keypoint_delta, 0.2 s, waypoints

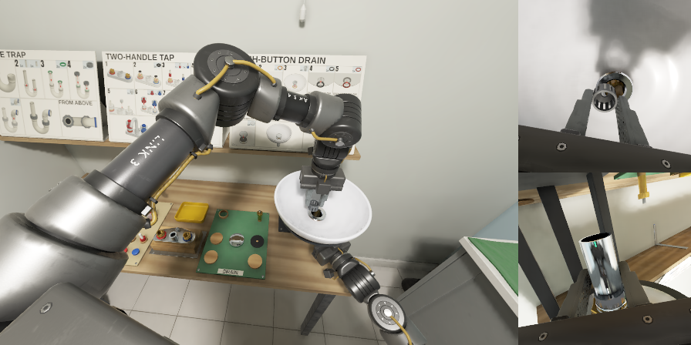R 186 575 400, -45 0 89, -89 0 -45, 36. L 171 445 396, 0 100 0, 100 0 -10, 31. Base. Head 21 40. Camera 1469, 0 64 77, 100 0 0

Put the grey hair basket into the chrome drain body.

R497500498496500498504500502 L502499499496500501505500500 B500500499 E500500
